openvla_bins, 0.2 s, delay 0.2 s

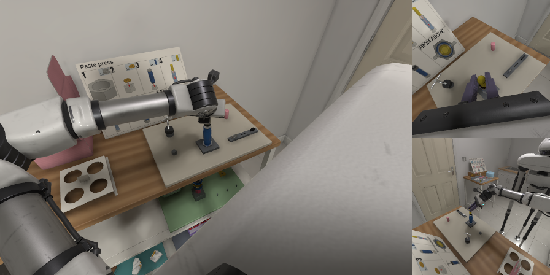R 5 -83 641, 8 2 100, 99 7 -8, 18. Camera 1410, 0 -73 -68

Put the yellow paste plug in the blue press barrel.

128 130 130 128 128 128 37
